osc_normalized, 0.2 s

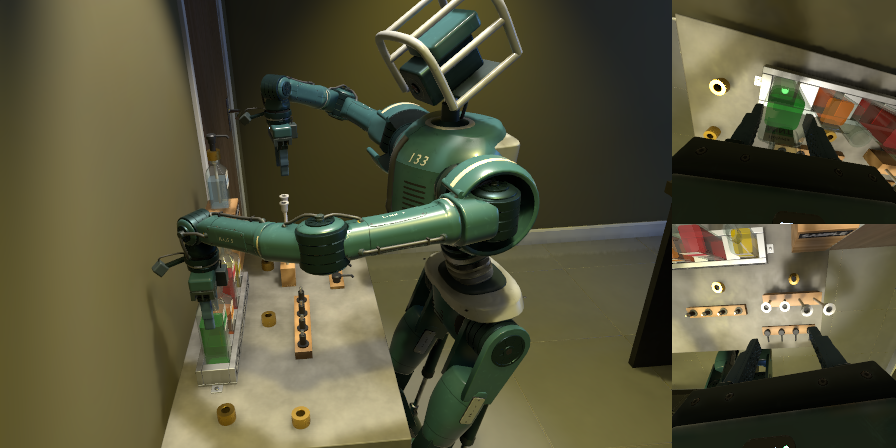R 342 -344 334, 0 0 -100, 0 -100 0, 68. L 567 20 154, 0 0 -100, -16 -99 0, 56. Base. Camera 516 990 821, -21 -87 -45, -97 25 -3

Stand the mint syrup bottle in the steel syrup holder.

[0.000, 0.000, 0.000, 0.000, 0.000, 0.000, -0.23, 0.003, 0.005, -0.032, 0.000, 0.000, 0.000, 0.18, 0.000, 0.000, 0.000]
